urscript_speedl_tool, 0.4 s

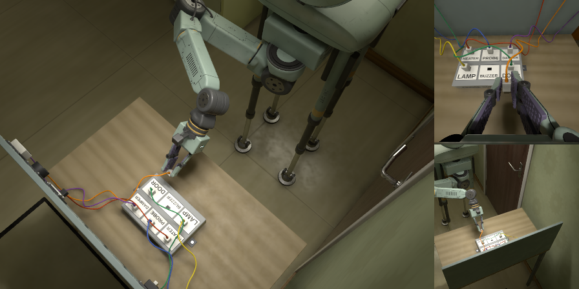R -100 1129 467, -48 73 -50, -71 1 70, 17. Camera 1250, 3 90 44, 100 -3 0

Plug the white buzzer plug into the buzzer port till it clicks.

speedl(in_tool([0.040, -0.111, 0.086, 0.01, 0.68, -0.04]), a=5)
rq_move(255)
